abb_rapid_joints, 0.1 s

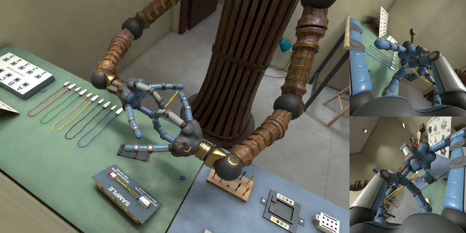R joints 50 53 -76 83 138 -64 97, 735 -57 1021, 0 100 0, 0 0 -100, 0, tips 0 -8 163, 133 0 168, 0 9 163, -133 0 168. L joints 20 43 -42 66 121 -75 100, 782 -64 1020, -7 -99 9, 3 9 100, 10, tips 0 15 163, 138 0 164, 1 -15 162, -142 0 160. Torso joints 292. Base. Camera 1151 198 1577, -57 -29 -77, -51 86 6
T_ROB_R: MoveAbsJ [49.6,52.6,-76.1,82.6,137.8,-64.3,96.8], vmax, fine, tool0;
T_ROB_R: g_MoveTo 0.0;
T_ROB_R: Set_thumb [0.0,-8.1,162.7];
T_ROB_R: Set_index [132.9,0.0,167.9];
T_ROB_R: Set_middle [0.0,9.3,162.8];
T_ROB_R: Set_ring [-132.8,0.0,168.0];
T_ROB_L: MoveAbsJ [20.1,43.5,-42.1,66.0,120.6,-75.2,99.9], vmax, fine, tool0;
T_ROB_L: g_MoveTo 10.3;
T_ROB_L: Set_thumb [0.0,15.1,162.6];
T_ROB_L: Set_index [137.8,0.0,164.3];
T_ROB_L: Set_middle [0.6,-14.8,162.2];
T_ROB_L: Set_ring [-142.4,0.0,159.7];
Set_torso [291.6];
Set_base [0.0,0.0,0.0];

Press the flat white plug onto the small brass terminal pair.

T_ROB_R: MoveAbsJ [49.6,52.7,-76.1,82.5,137.8,-64.4,96.7], vmax, fine, tool0;
T_ROB_R: Set_thumb [0.0,-2.1,157.8];
T_ROB_R: Set_index [133.3,0.0,167.7];
T_ROB_R: Set_middle [0.0,2.3,157.8];
T_ROB_R: Set_ring [-133.2,0.0,167.8];
T_ROB_L: MoveAbsJ [20.3,43.4,-42.1,66.1,120.6,-75.3,100.0], vmax, fine, tool0;
T_ROB_L: g_MoveTo 0.0;
T_ROB_L: Set_thumb [0.0,12.8,161.2];
T_ROB_L: Set_index [133.6,0.0,167.2];
T_ROB_L: Set_middle [0.1,-11.8,160.2];
T_ROB_L: Set_ring [-138.9,0.0,162.9];
